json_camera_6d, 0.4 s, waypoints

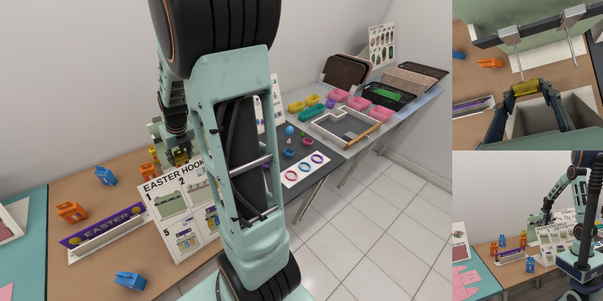R -175 29 717, -13 56 82, 83 -39 40, 54. Base. Camera 694, 0 -72 -70
{"arm": {"position": [-0.175, 0.029, 0.717], "rotation": [-0.543, -0.728, 0.419, 0.830, -0.390, 0.398], "gripper": 0.054}, "base": [0.000, 0.000, 0.000]}

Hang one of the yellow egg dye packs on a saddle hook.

{"arm": {"position": [-0.200, 0.007, 0.747], "rotation": [-0.541, -0.729, 0.419, 0.830, -0.385, 0.403], "gripper": 0.049}, "base": [0.000, 0.000, 0.000]}
